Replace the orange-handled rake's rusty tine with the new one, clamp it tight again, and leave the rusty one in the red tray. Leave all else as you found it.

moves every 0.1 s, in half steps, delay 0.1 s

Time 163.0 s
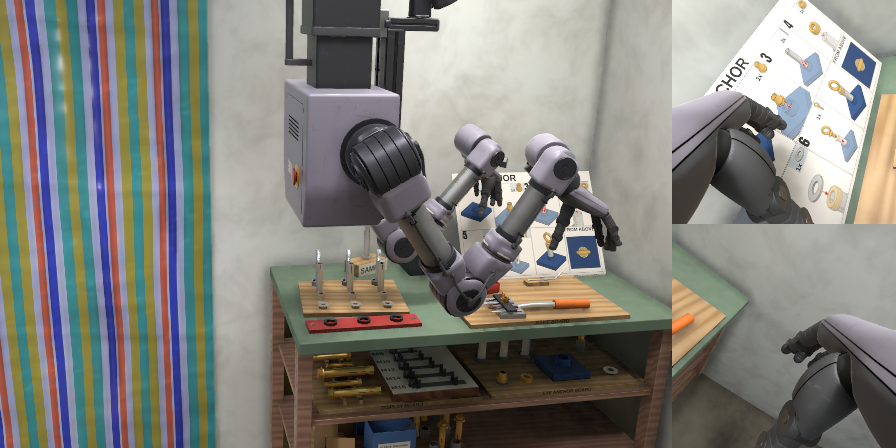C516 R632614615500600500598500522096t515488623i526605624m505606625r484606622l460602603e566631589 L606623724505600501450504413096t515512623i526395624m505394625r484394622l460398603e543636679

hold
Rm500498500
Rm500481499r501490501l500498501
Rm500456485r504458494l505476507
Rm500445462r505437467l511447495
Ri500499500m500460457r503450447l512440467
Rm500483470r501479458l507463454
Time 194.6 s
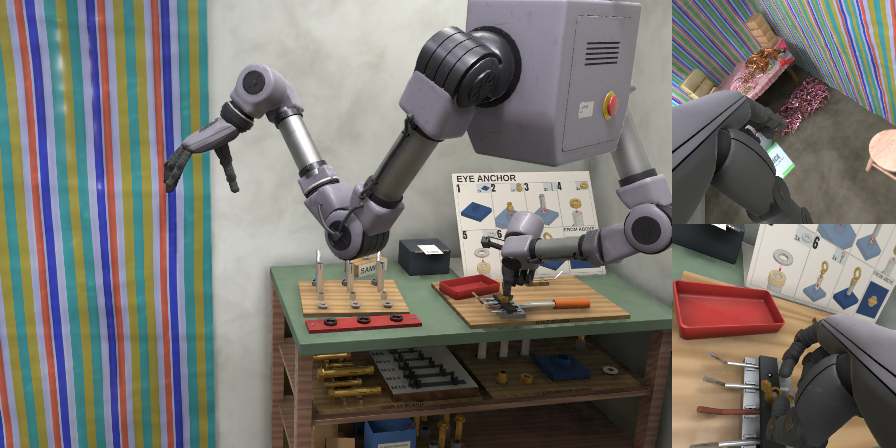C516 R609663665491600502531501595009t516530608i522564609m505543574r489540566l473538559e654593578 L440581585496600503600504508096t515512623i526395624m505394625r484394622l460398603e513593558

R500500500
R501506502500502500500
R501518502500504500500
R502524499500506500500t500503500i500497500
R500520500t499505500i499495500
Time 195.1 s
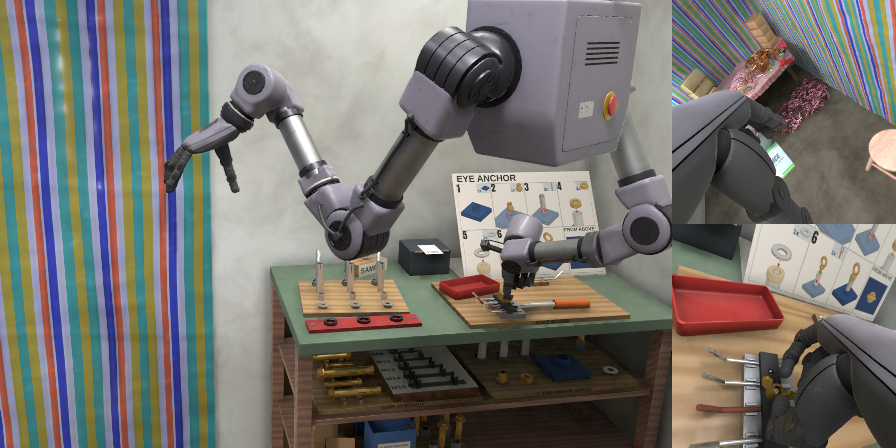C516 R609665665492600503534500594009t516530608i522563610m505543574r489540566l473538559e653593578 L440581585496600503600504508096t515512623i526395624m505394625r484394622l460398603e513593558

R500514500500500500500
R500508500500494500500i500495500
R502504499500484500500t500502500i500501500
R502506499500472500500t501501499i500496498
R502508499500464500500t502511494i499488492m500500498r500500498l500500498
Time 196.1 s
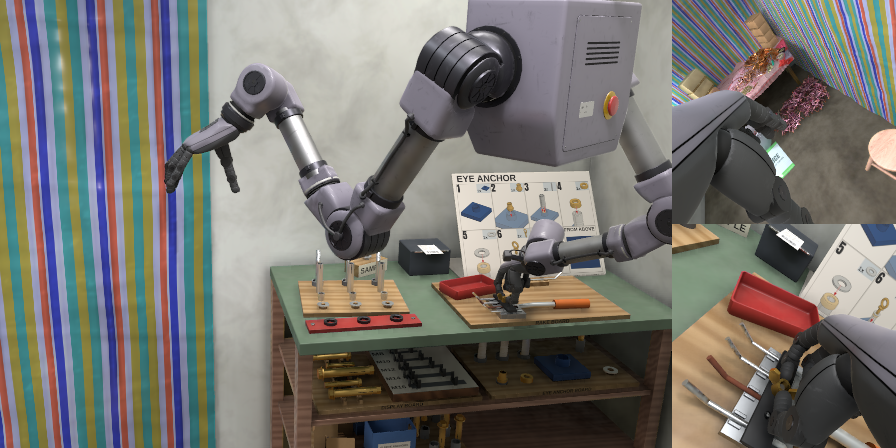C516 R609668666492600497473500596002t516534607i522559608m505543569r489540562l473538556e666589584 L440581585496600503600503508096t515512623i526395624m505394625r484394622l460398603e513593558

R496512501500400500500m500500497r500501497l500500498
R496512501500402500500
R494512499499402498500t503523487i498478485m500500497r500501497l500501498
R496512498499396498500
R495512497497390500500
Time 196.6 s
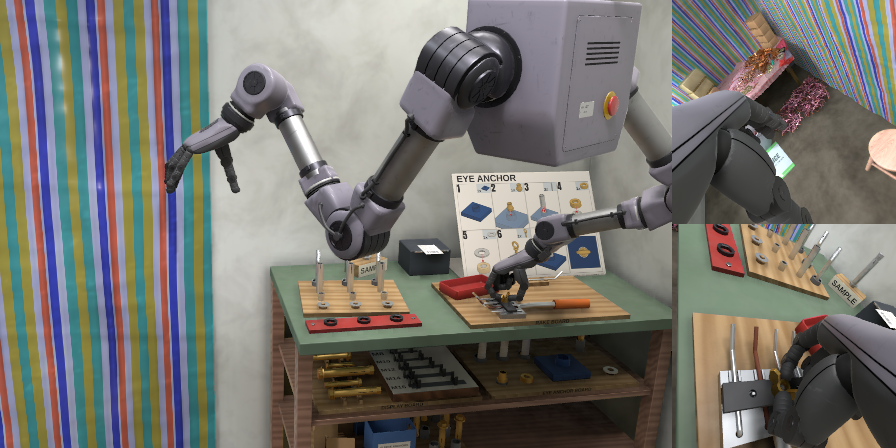C516 R608668666498600492407501537002t516533607i522558608m505543565r488541557l473538553e683582609 L440581585496600503600503508096t515512623i526395624m505394625r484394622l460398603e513593558

R495512497497388500500i498479486m500501498r500501499l500501499
R495512494498386501500
R495512494498388501500
R496512493498386501500
R496512493498386501500
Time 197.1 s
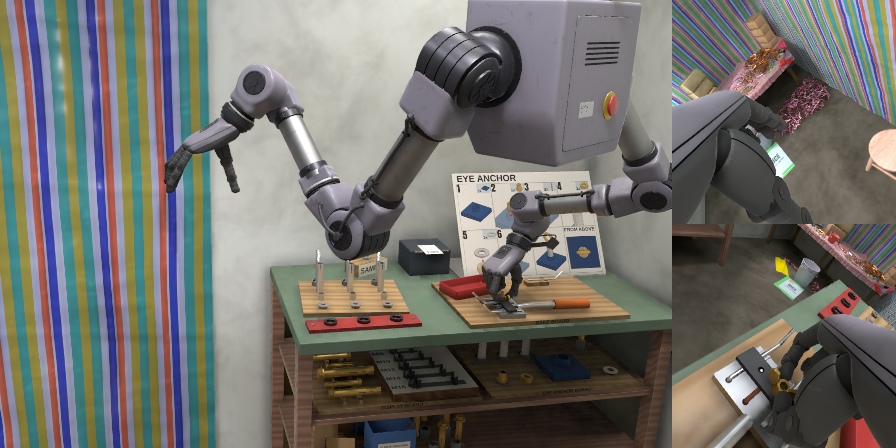C516 R608668666506600494420501440003t517533607i522558608m505544563r488542556l472540552e675585632 L440581585496600503600504508096t515512623i526395624m505394625r484394622l460398603e513593558

R498512491499388498500
R498510491499404498500
R499510493497422500500t502520490i498481489m500501500r500501500l500501499
R499508496497464500500t501509496i499492496
R500506497500508500500t500499500i500499500m500499500r500499500l500499500
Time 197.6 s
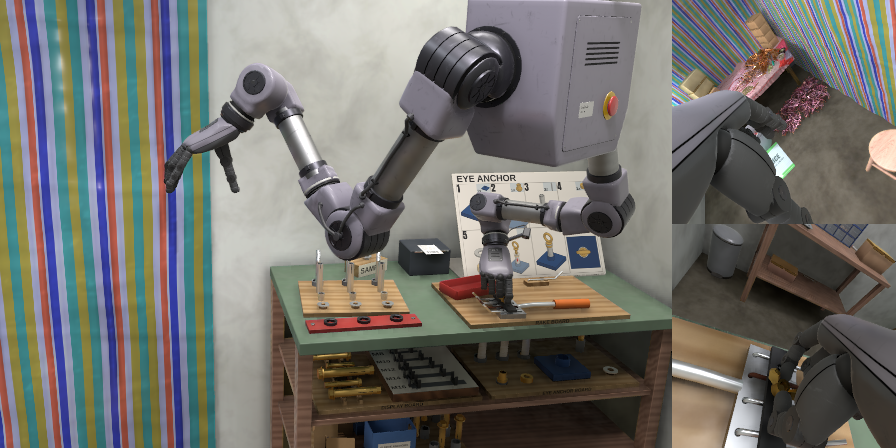C516 R607668665509600500491500400003t517533607i522558608m505545562r488543556l472540551e651600630 L440581585496600503600504508096t515512623i526395624m505394625r484394622l460398603e513594558

R502498499500532500500i500501500m500499500r500499500l500499501
R502488499500534500500t500499500
R500478500500534500500t500499500i500502500
R500470500500540500500t500498500i500503500
R503478503500562500500i500503501m500499504r500499504l500499503
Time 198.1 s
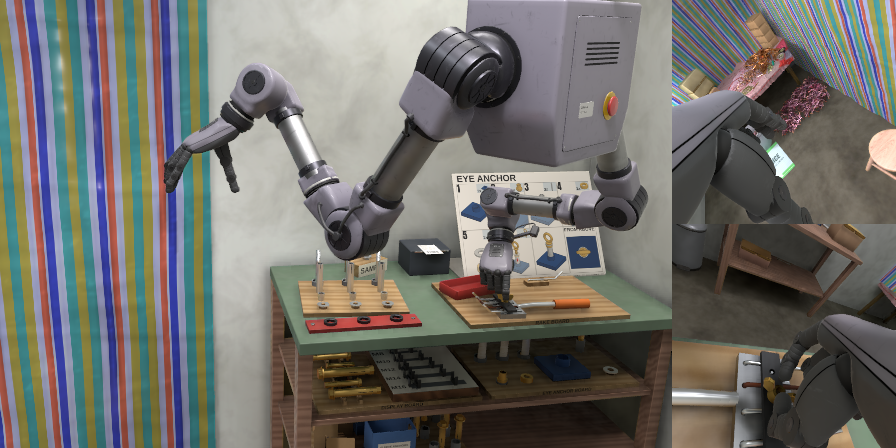C516 R607665665509600498465501406005t516532607i522559608m505544563r488542556l472539552e658596632 L440581585496600503600503508096t515512623i526395624m505394625r484394622l460398603e513593558

R503490503500590500500t500498501i500503501m500499507r500499505l500499505
R504498502498604501500i500502501m500500509r500499505
R504500502500610503500r500499505l500499504
R505500503501608502500m500500504r500499505l500499503
R504500502501610502500m500500502
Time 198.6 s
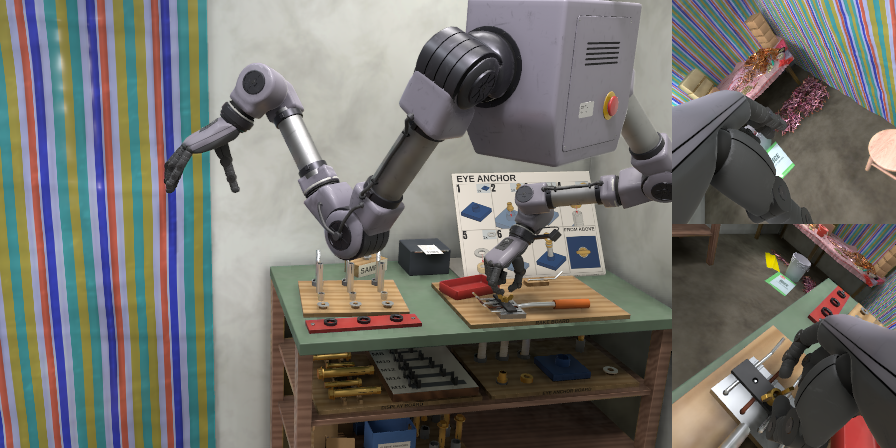C516 R608663665505600492406502465009t516529608i522563609m505543572r489540563l473538558e681580634 L440581585496600503600503508096t515512623i526395624m505394625r484394622l460398603e513593558

R503500500503608503500m500500502
R502502499503608503500l500500501
R503500497503610500500
R503500497503610500500
R503500497503608500500
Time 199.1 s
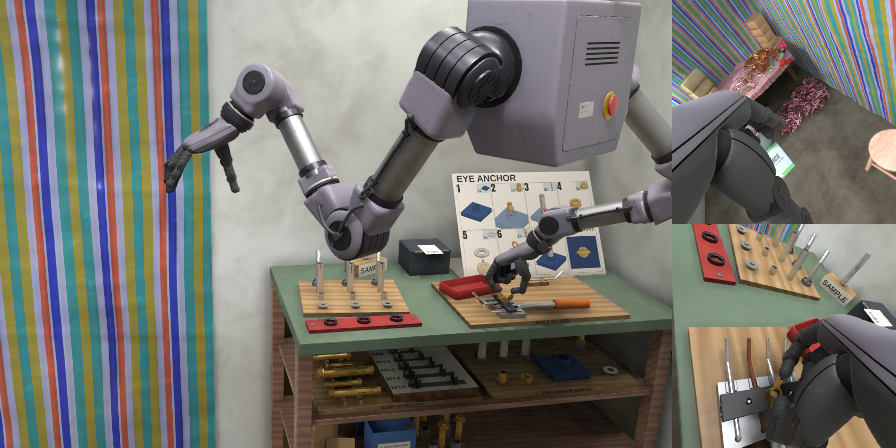C516 R609662665495600492420501560009t516529608i522563609m505543574r489540566l473537560e686579610 L440581585496600503600503508096t515512623i526395624m505394625r484394622l460398603e513593558

R502502496502608499500
R501502494503608497500
R499502496503608497500
R500500497503596497500
R499498498502578499500
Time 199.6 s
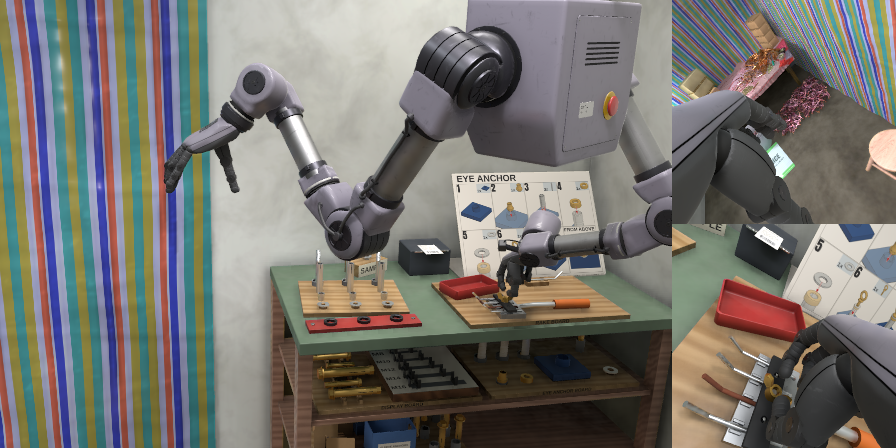C516 R609663665491600499504501600009t516529608i522563609m505543574r489540566l473538560e665589581 L440581585496600503600504508096t515512623i526395624m505394625r484394622l460398603e513593558

R500500497502548499500
R499500498502520499500
hold
hold
R501514502499502498500
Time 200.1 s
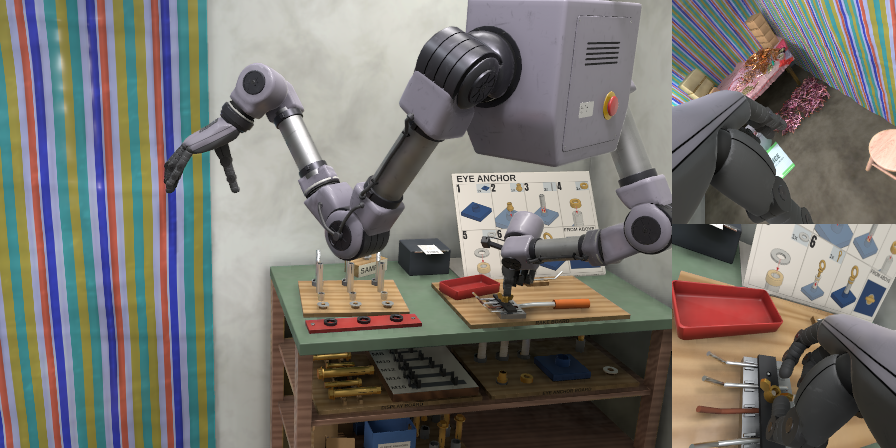C516 R609662664491600503533500595009t516529608i522563609m505543574r489540566l473538560e654593577 L440581585496600503600504508096t515512623i526395624m505394625r484394622l460398603e513593558

R501524502499506498500t500502500i500499500
R500524503t500505500i500495500
R500518500
R500510500500496500500i500495500
R500504500500490500500t499502500i500500501
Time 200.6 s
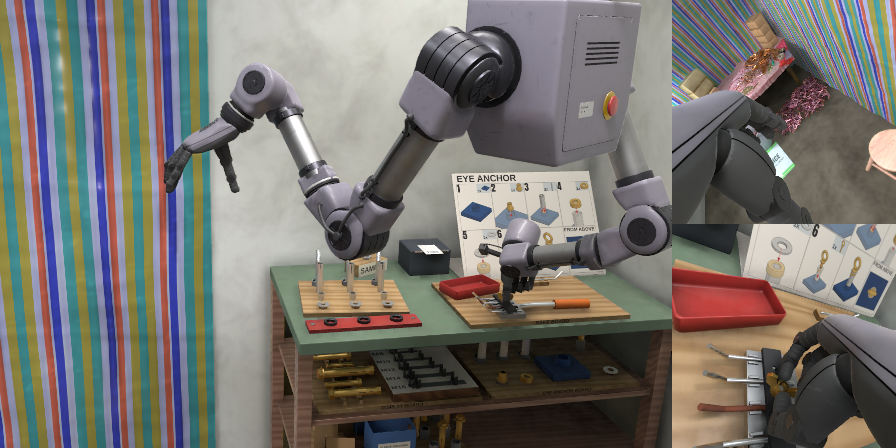C516 R609667665492600503535500594003t516533608i522559609m505543574r489540566l473538560e653594579 L440581585496600503600504508096t515512623i526395624m505394625r484394622l460398603e513593558

R502504499500478500500t500502499i500496498
R502508499500466500500t502512494i499487492m500500497r500500498l500500498
R503510500500460500500t503520488i498479485r500500497
R500514500500456500500t503523487i498478484m500500497r500500497l500500497
R498514501498432501500i498477484m500500497r500500497
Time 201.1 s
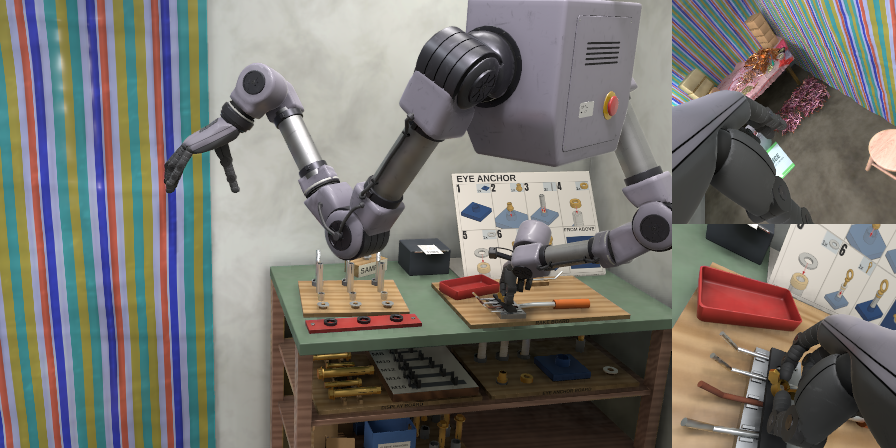C516 R609668665492600501509500600002t517534607i522558609m505543572r489540563l473538558e659592580 L440581585496600503600503508096t515512623i526395624m505394625r484394622l460398603e513593558

R498514501497404500500m500500497r500500497l500500498
R498512501500394500500m500500497r500500497l500500498
R498512501500400500500m500500497r500501497l500500498
R496512501500404500500
R496512501499404498500m500500497r500501498l500501498
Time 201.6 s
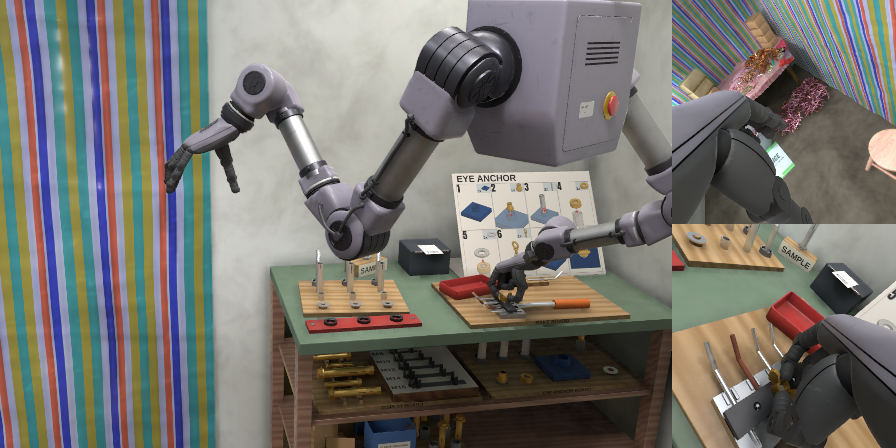C516 R609668666494600494431500573002t517533607i522558609m505544567r488541559l473538555e677585595 L440581585496600503600503508096t515512623i526395624m505394625r484394622l460398603e513593558

R496514498499400498500
R496514498499392498500m500500497r500501498l500501498
R495514497498390501500
R495512497498388501500
R496512495498388501500m500502499r500501499l500501499
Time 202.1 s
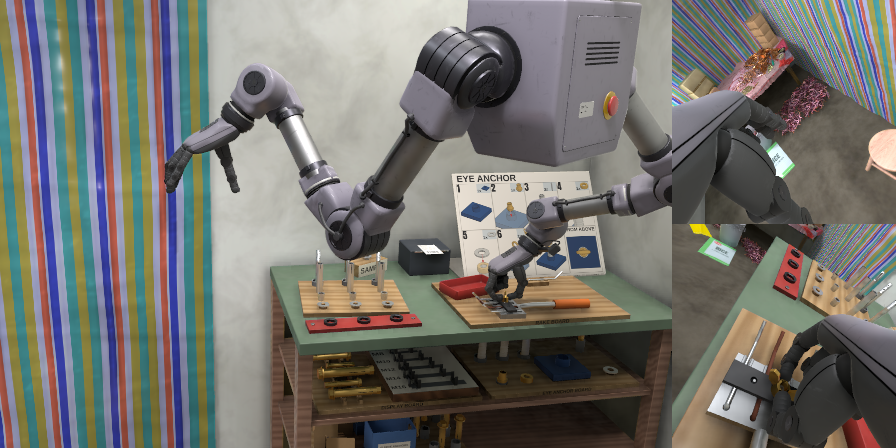C516 R608668666502600492401501486003t517533607i522558608m505544563r488542556l473539552e683580625 L440581585496600503600504508096t515512623i526395624m505394625r484394622l460398603e513593558

R495512494500388500500
R496512493499386498500
R496512493497388500500
R498512494497398500500
R498512494500412500500
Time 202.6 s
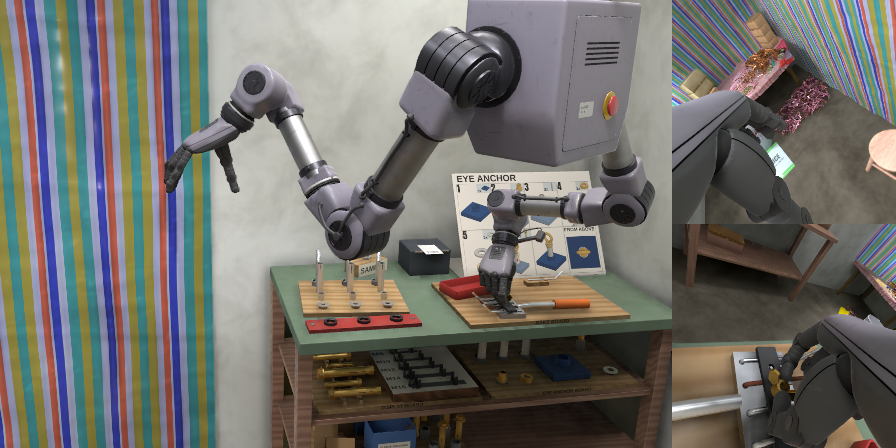C516 R607668665508600497461501408003t517533607i522558608m505545562r488543555l472540551e662594633 L440581585496600503600504508096t515512623i526395624m505394625r484394622l460398603e513593558

R499510496500446500500t501514494i499487493
R500508497499492498500t500501500i500498500
R500502500499524498500t500499500i500501500
R500494500500534500500t500499500
R500482500498536501500t500499500i500502500
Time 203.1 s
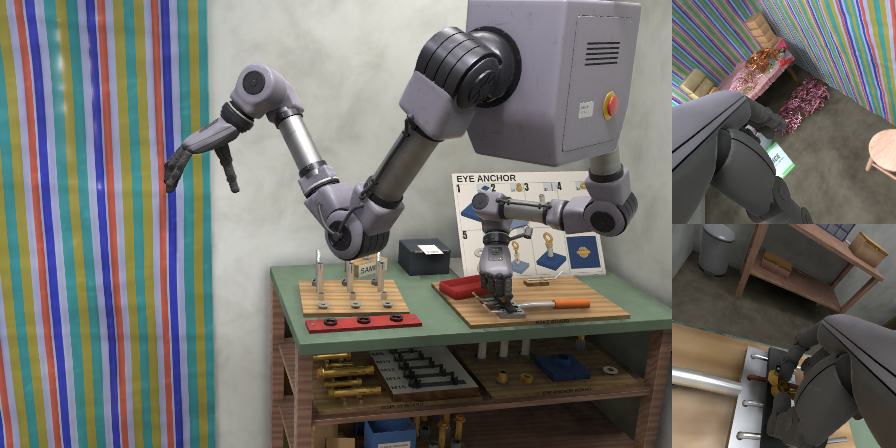C516 R607667665509600499479501402004t517532607i522558609m505545562r488543555l472540551e652599630 L440581585496600503600504508096t515512623i526395624m505394625r484394622l460398603e513594558

R503472500498536501500t500498500
R503472503500552500500t500498500i500503500m500499502r500499502l500499501
R503486503500578500500i500503501m500499505r500499505l500499504
R503496503500602500500t499499501i500503501m500499506r500497506l500498505
R503500503501608502500m500500506r500498506l500499505
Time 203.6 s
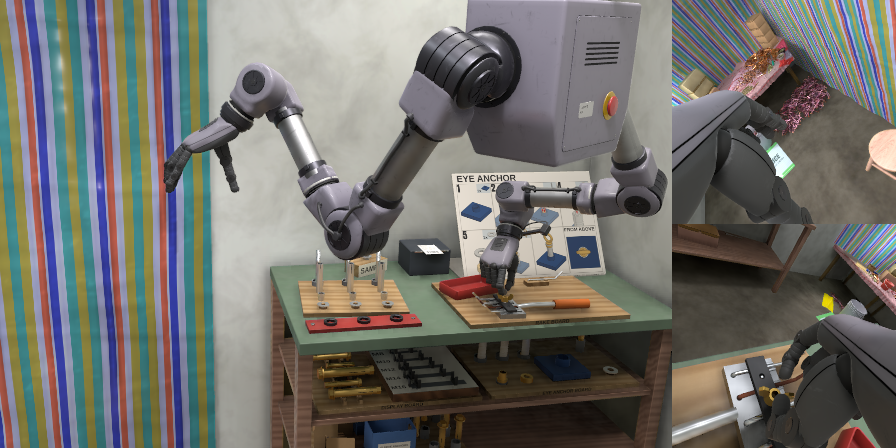C516 R608662665508600495433501426008t517530607i522562609m505544566r488542559l473539554e669589635 L440581585496600503600503508096t515512623i526395624m505394625r484394622l460398603e513593558

R503500503501608502500m500500506r500499505l500499504
R504502502500608503500m500499505r500500504l500500503
R506502501503610503500
R504500499503610503500
R503500497501610502500m500500501
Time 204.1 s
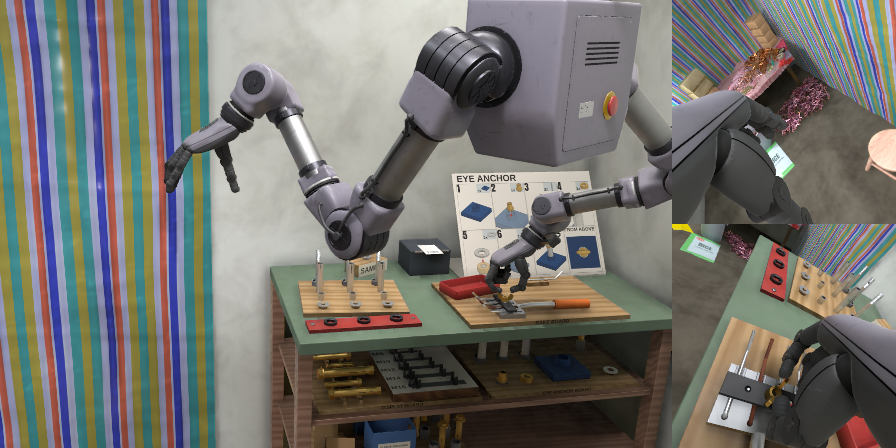C516 R609663666500600491401501516009t516529608i522563609m505543574r489540566l473538559e687576626 L440581585496600503600503508096t515512623i526395624m505394625r484394622l460398603e513593558

R502500499503608500500
R502500496504612499500
R503502495503612497500
R502502496502608499500
R500500497502610499500
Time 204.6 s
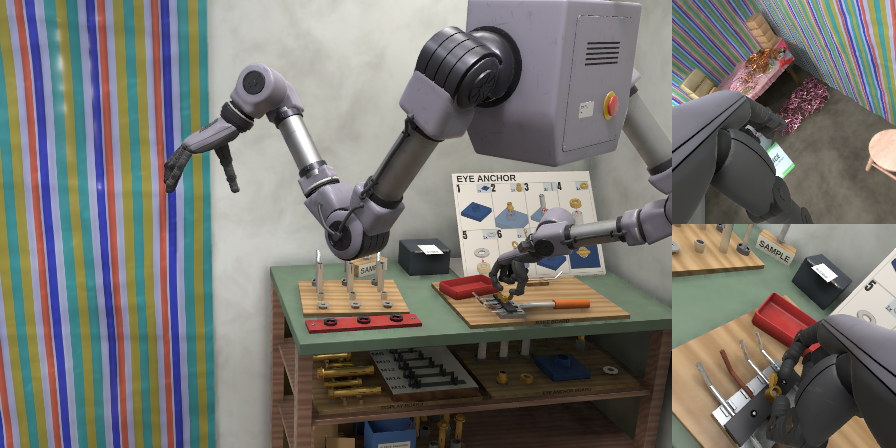C516 R609663665492600495460502591009t516529608i522563610m505543574r489540566l473538559e677585592 L440581585496600503600504508096t515512623i526395624m505394625r484394622l460398603e513593558

R499500496503602497500
R499500496503584497500
R499500498502560499500
R500500500502530499500
hold
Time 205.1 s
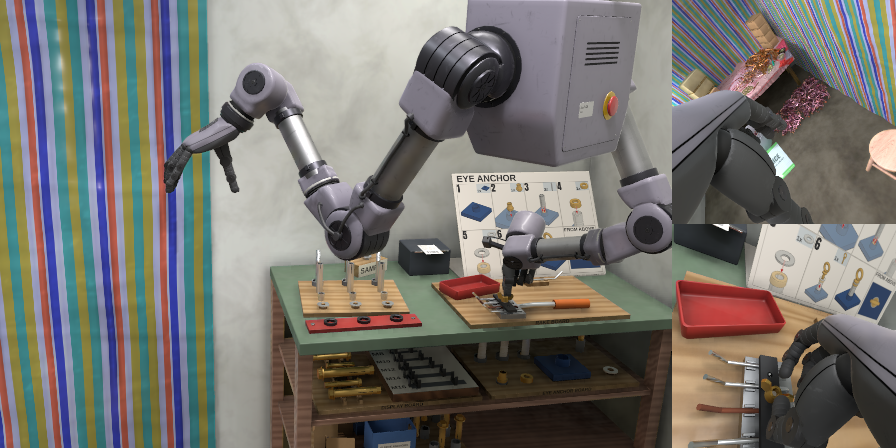C516 R609662665491600502532501595009t516529608i522563610m505543574r489540566l473538559e655593578 L440581585496600503600504508096t515512623i526395624m505394625r484394622l460398603e513593558

hold
hold
R500512500499502498500
R502524499t500502500i500498500
R500524500t500505500i500495500
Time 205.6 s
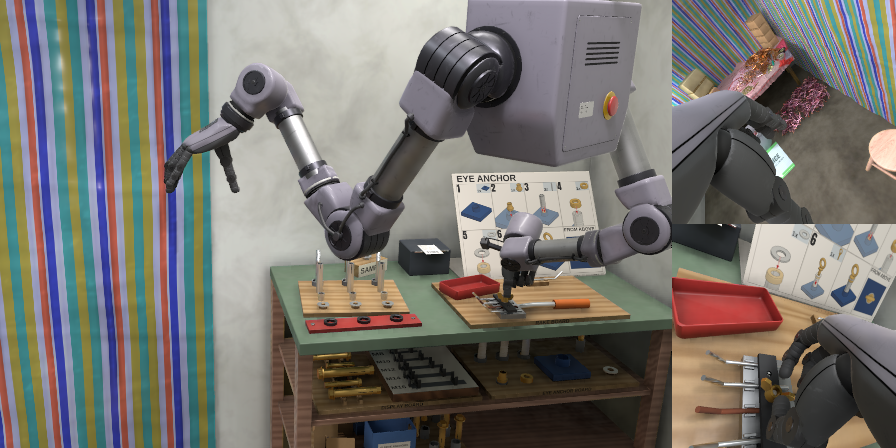C516 R609664665492600502534501594008t516530608i522563610m505543574r489540566l473538559e653593578 L440581585496600503600504508096t515512623i526395624m505394625r484394622l460398603e513593558

R500518500
R500508500501496502500i500495500
R502504499500490500500t500502500i500501500
R502506499500478500500t500502499i499496498m500500499
R502508499500466500500t501511494i499487492m500500497r500500498l500500498
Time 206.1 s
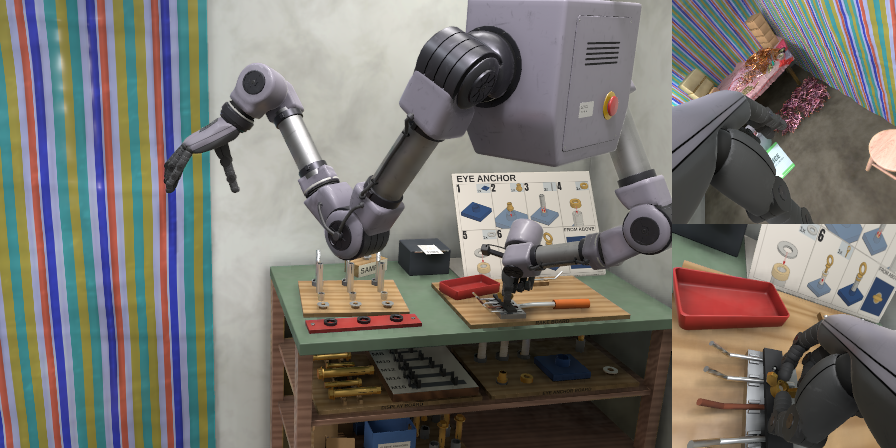C516 R609667665492600502529500596002t516534608i522559610m505543574r489540566l473538559e654593579 L440581585496600503600504508096t515512623i526395624m505394625r484394622l460398603e513593558

R503510500500460500500t503520488i498479485m500500497r500500497
R501514502500456500500t503523487i498477484m500500497r500500497l500500497
R500514500497430500500m500500497r500500497
R498514501497404500500m500500497r500500497l500500498
R498514501500398500500m500500497r500500497l500500498
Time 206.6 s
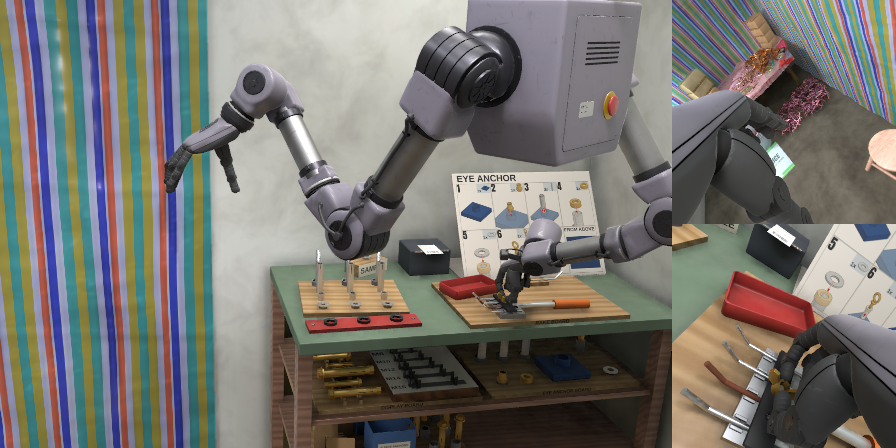C516 R609668666492600498478501598002t517534607i522558608m505543569r489540562l473538556e665590583 L440581585496600503600503508096t515512623i526395624m505394625r484394622l460398603e513593558

R498512501500402500500m500500497r500501497l500500498
R497512500499402498500
R497512500499400498500m500500497r500501498l500501498
R496514498500398500500
R496514498500392500500m500501498r500501498l500501498
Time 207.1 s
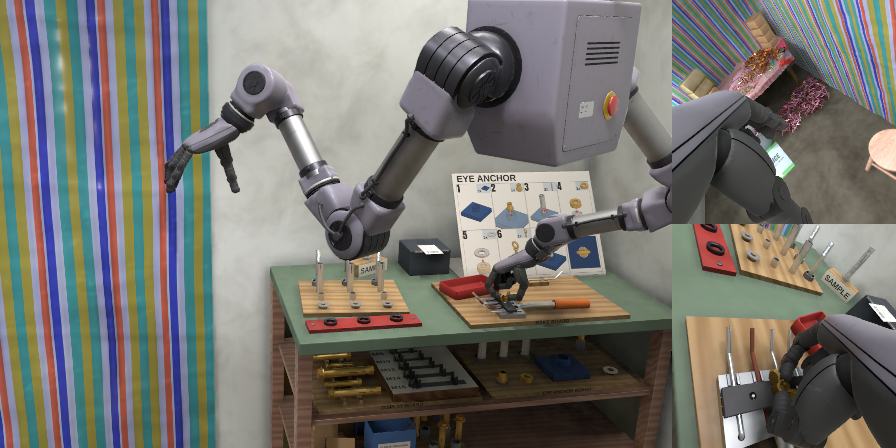C516 R609668666497600493410501543002t517533607i522558608m505543565r488541558l473538553e683582607 L440581585496600503600503508096t515512623i526395624m505394625r484394622l460398603e513593558

R495514497497390500500
R495512497497386500500
R495512494498388501500m500501499r500501499l500501499
R495512494498386501500
R496512493498386501500
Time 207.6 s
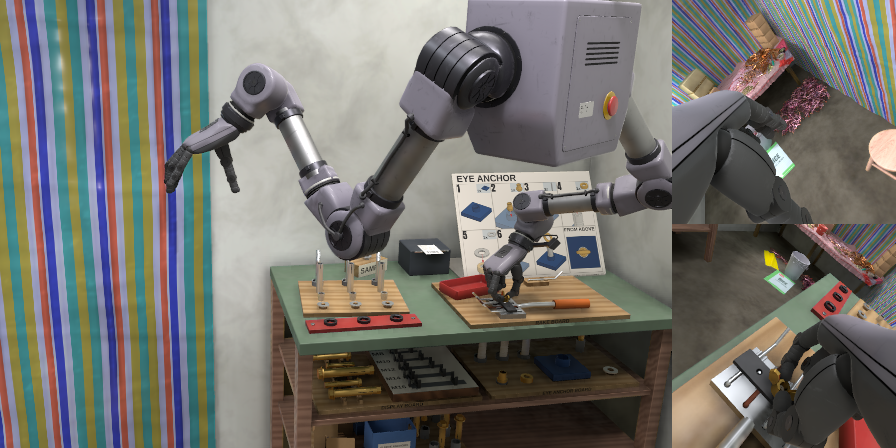C516 R608668666505600494415501447003t517533607i522558608m505545563r488543556l472539551e677584632 L440581585496600503600504508096t515512623i526395624m505394625r484394622l460398603e513594558

R496512493500386500500
R498512491499394498500
R499512493499414498500
R498510494499446498500t501514494i499487493
R499508496499492498500t500501500i500498500
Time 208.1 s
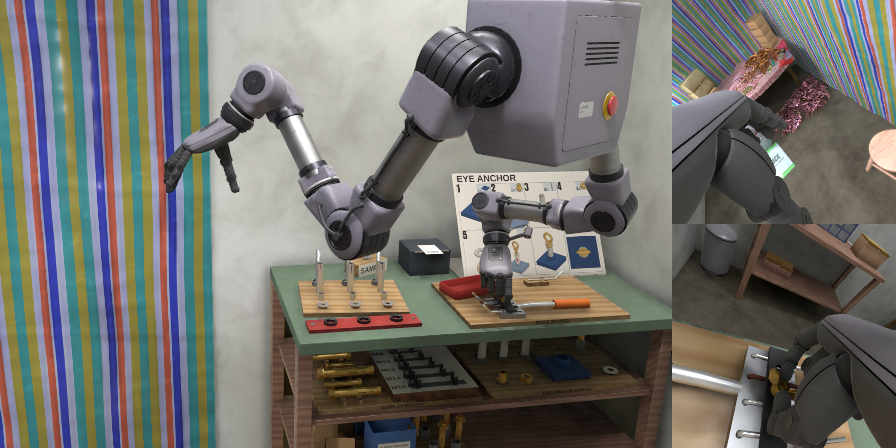C516 R607668665508600500489501401003t517533607i522558608m505545563r488543555l472540551e652599630 L440581585496600503600504508096t515512623i526395624m505394625r484394622l460398603e513593558

R500502497498524501500t500499500i500501500
R502494499498534501500
R502484499500534500500t500499500i500502500
R501472502500536500500t500499500i500502500
R501472502500552500500t500498500i500503500m500500501r500499501l500500501
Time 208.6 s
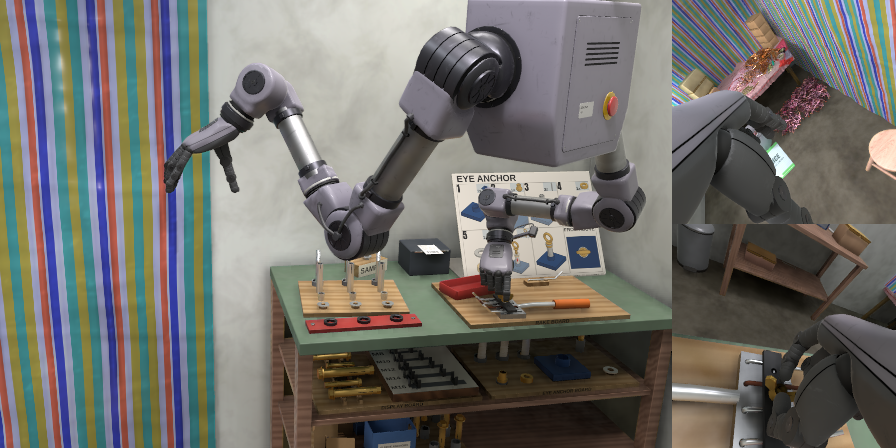C516 R607665664508600498468501405006t516532607i522559608m505545563r488543555l472540551e657597632 L440581585496600503600504508096t515512623i526395624m505394625r484394622l460398603e513594558

R503486503500578500500i500503501m500499505r500498504l500499504
R503496503498600501500m500498507r500497506l500499504
R504500505500608503500t499499501i500502501m500499508r500498507l500499505
R503500503501612502500m500500506r500499506l500499504
R504500502501608502500r500500504l500499504
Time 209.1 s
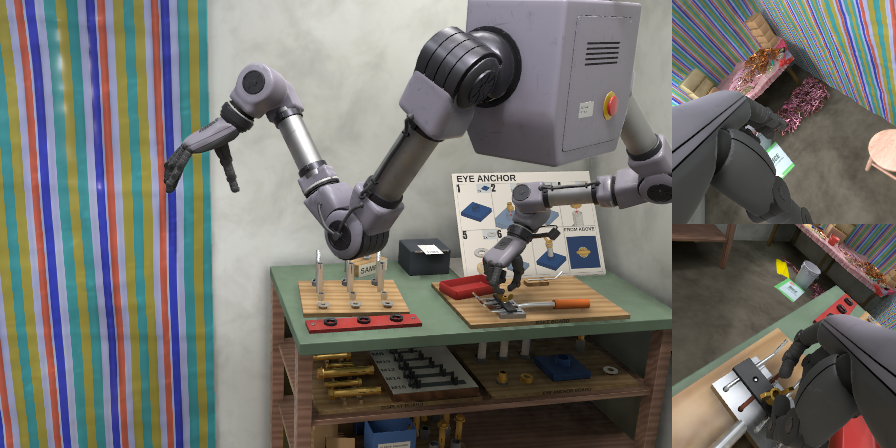C516 R608662665505600492410501456009t516530608i522563609m505543571r489540562l473539556e679581635 L440581585496600503600503508096t515512623i526395624m505394625r484394622l460398603e513593558

R503500500501610502500m500500502
R504500499501610502500r500500501
R503500497503608503500
R503500497504606502500
R503502497503606500500
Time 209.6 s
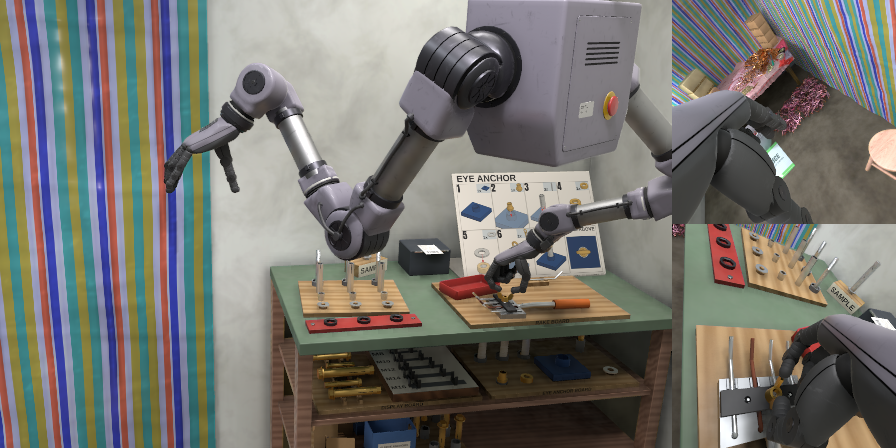C516 R609662665496600491415501552009t516529608i522563609m505544574r489540566l473538559e687578613 L440581585496600503600503508096t515512623i526395624m505394625r484394622l460398603e513593558

R502502496502610499500
R500500497503610497500
R499500496503610497500
R500500497503600497500
R500500497502586499500
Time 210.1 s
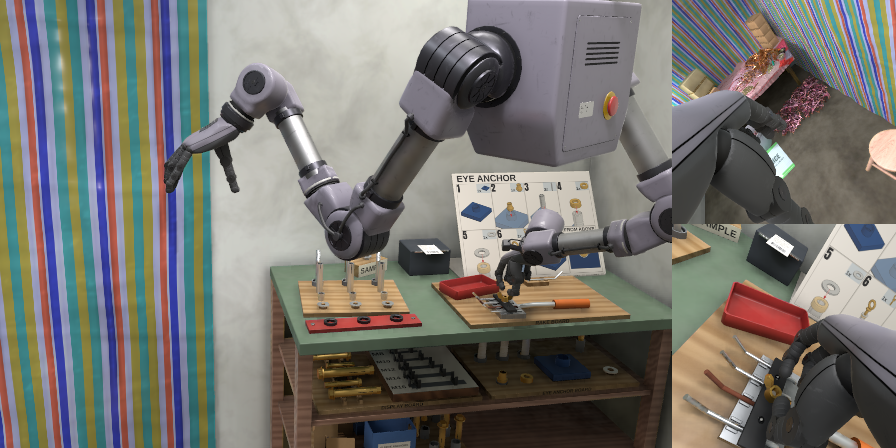C516 R609662665491600498496501600009t516529608i522563609m505544574r489540566l473538559e667588583 L440581585496600503600504508096t515512623i526395624m505394625r484394622l460398603e513593558

R499500498502560499500
R499500498500530497500
R500500500
hold
hold
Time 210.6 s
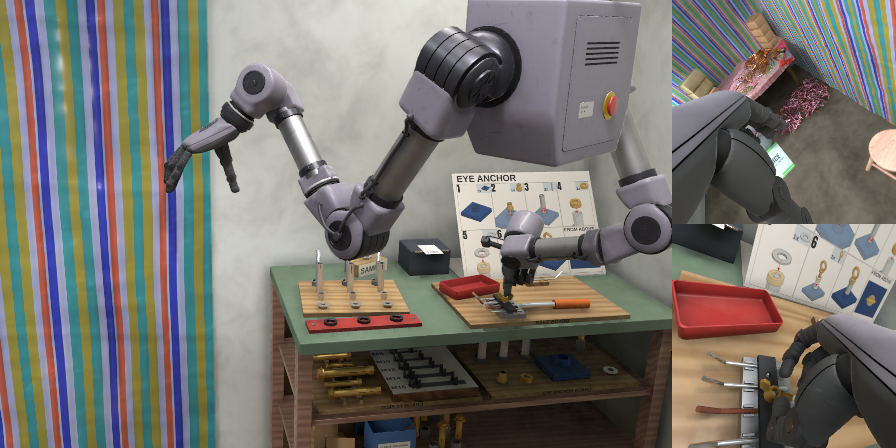C516 R609662665492600502532501595009t516529608i522563609m505544574r489540566l473538559e654593577 L440581585496600503600504508096t515512623i526395624m505394625r484394622l460398603e513593558

R500512500
R501524502500502500500t500502500i500498500
R501524502t500505500i500495500
R500516500
R500510500500496500500i500495500
